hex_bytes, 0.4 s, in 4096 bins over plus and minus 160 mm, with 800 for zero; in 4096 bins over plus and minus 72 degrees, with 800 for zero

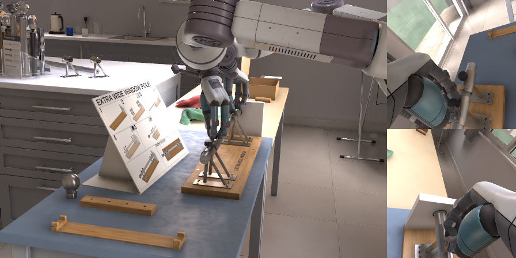R 174 388 1844, 3 100 5, 69 -6 72, 14, tips 21 40 153, 34 74 154, 9 74 154. L 74 384 1419, 4 100 -5, -40 6 91, 13, tips 23 -40 153, 34 -75 155, 9 -74 154. Base. Camera 533, 1 26 97, 100 -3 0

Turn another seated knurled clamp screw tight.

8038027F47FC7F5867FEB80080080080080080080080080080980280180680986FFF1800800800800800800800800800800800800
